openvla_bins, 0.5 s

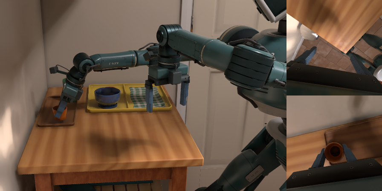R -313 59 1325, -48 84 25, -12 -34 93, 53. L 71 27 1071, -2 94 35, 87 -16 48, 110. Base. Camera 1320, 2 -94 -34

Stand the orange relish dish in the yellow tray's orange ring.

148 63 155 128 128 128 99 128 128 128 128 128 128 255 128 128 128
